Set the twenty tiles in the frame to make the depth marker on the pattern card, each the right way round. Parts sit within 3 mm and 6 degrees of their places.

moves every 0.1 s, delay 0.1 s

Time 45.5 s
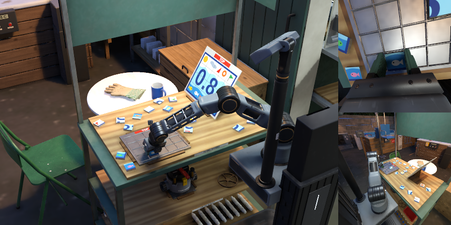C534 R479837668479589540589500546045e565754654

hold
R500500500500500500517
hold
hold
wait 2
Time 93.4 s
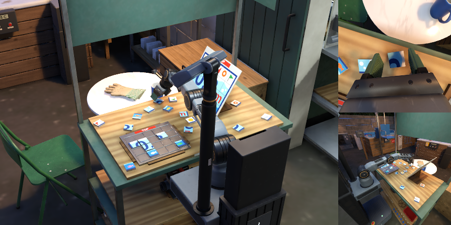C534 R482833788456584532559500581062e533778693

R500510501500501500500
R500518501
R499517501500501500500
R499509501
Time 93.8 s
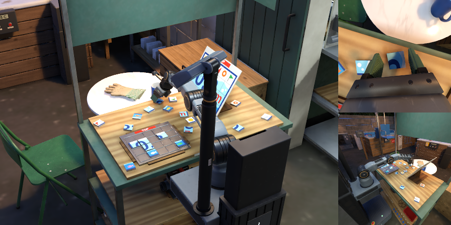C534 R482837788456584532559500580062e533780693

R501504500
hold
hold
hold
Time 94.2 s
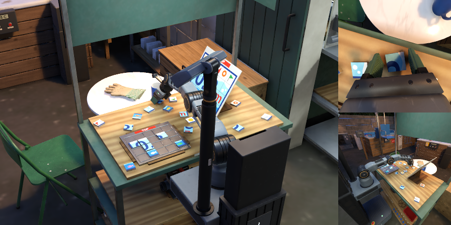C534 R482840788456584533560500580062e533781694

R500500500500500500474
hold
hold
hold
hold
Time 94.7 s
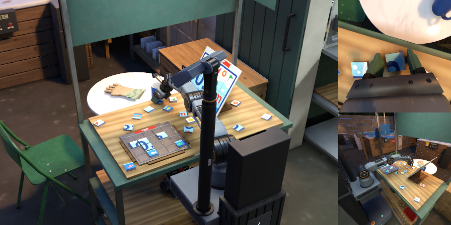C534 R482839788456584533560500580052e533781694

hold
R500498500
R500487500
R500475499
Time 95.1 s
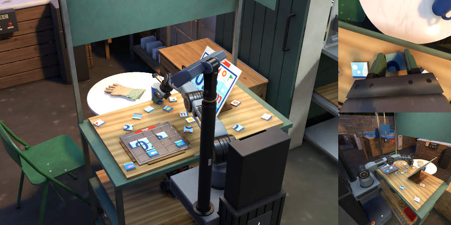C534 R482839788457584533560500580045e533781693

R499473491500497500500
R498480481500493500500
R497485471500490500500
R497489464500488500500
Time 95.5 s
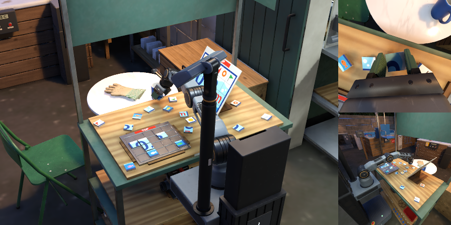C534 R482829783454584530555500584045e534766689

R497491456499485500500
R497493450499483500500
R496494444499481500500
R496495440500479500500
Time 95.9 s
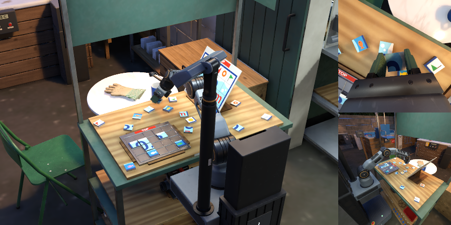C534 R481826767450584521538500592045e535753683

R496497438500478500500
R496498438499478500500
R496500438499478500500
R497501438499478500500
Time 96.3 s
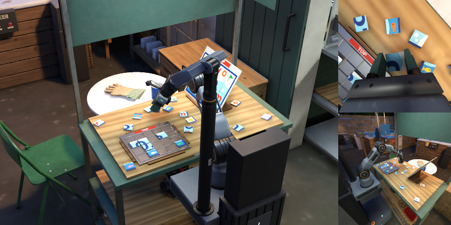C534 R479825741446584506509499600045e537740672

R497502437499478500500
R497503438499479500500
R496506438499479500500
R497509440500479500500
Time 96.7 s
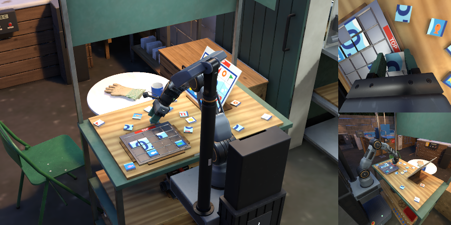C534 R478825715447584489479500598045e537732661

R498513452500482500500
R499515466499487500500
R499512482
hold
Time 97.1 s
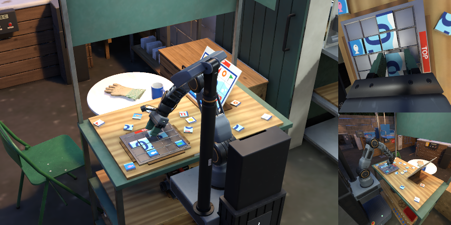C534 R477830695451584476455500589045e536730656

hold
hold
R501506501
R501511501500499500500
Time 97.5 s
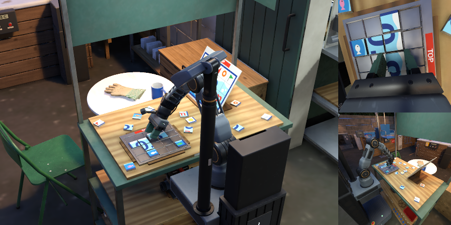C534 R477832693452584475454500589045e535730656

R501512501
R501508501501500500500
R501504501
R500501500
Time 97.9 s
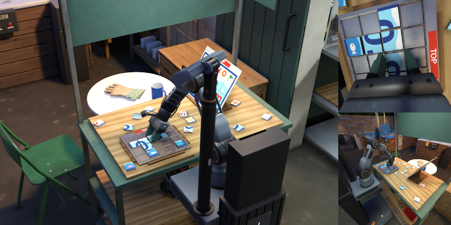C534 R477836694452584475453500589045e534732659

hold
R500500500
R500500500500500500517
hold
hold
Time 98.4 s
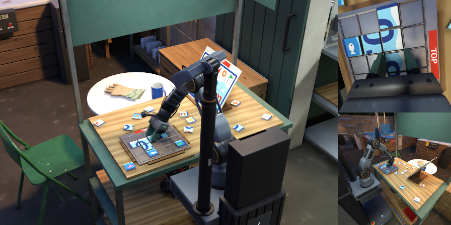C534 R477836694452584475454500589045e534732659

hold
hold
hold
R500498500
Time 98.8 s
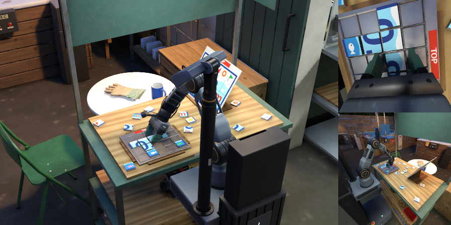C534 R477836694452584475454500589062e534732659

R500490500
R500481503500501500500
R498479519501509497500
R495482539502518495500
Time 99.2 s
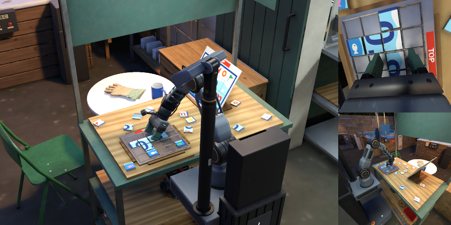C534 R477832694452584475454500589062e535730657

R494489553502525493500
R494495561502529491500
R494498564501531491500
R493500564501531491500
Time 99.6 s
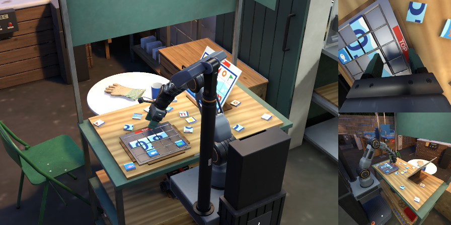C534 R475827714455589493485500599062e534732660

R495502562500530491500
R495503559499529491500
R496504553498527492500
R496505546498524493500
